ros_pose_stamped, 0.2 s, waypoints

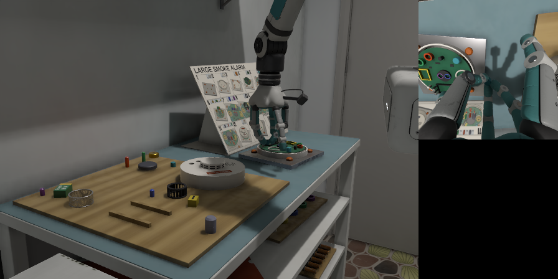R 441 -365 78, 0 0 -100, 93 37 0, 9, tips 0 -13 147, 89 -29 145, 7 10 147, -8 10 146, -93 -30 144. Base. Camera 187 655 326, 38 -90 -23, -92 -39 0
pose: {position: {x: 0.4413, y: -0.3651, z: 0.0779}, orientation: {x: -0.563, y: -0.826, z: -0.001, w: 0.002}}
gripper: {position: 0.0091}
thumb: {thumb_x: 0.0000, thumb_y: -0.0126, thumb_z: 0.1466}
index: {index_x: 0.0894, index_y: -0.0291, index_z: 0.1448}
middle: {middle_x: 0.0070, middle_y: 0.0096, middle_z: 0.1469}
ring: {ring_x: -0.0079, ring_y: 0.0105, ring_z: 0.1464}
little: {little_x: -0.0932, little_y: -0.0299, little_z: 0.1437}
base: {forward: 0.0000, left: 0.0000, turn_left: 0.000}

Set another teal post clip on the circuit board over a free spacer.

pose: {position: {x: 0.4607, y: -0.4112, z: 0.0779}, orientation: {x: -0.605, y: -0.797, z: -0.002, w: 0.002}}
gripper: {position: 0.0000}
thumb: {thumb_x: 0.0000, thumb_y: -0.0044, thumb_z: 0.1420}
index: {index_x: 0.0897, index_y: -0.0292, index_z: 0.1448}
middle: {middle_x: 0.0020, middle_y: 0.0019, middle_z: 0.1421}
ring: {ring_x: -0.0033, ring_y: 0.0045, ring_z: 0.1425}
little: {little_x: -0.0916, little_y: -0.0302, little_z: 0.1444}
base: {forward: 0.0002, left: 0.0002, turn_left: 0.000}
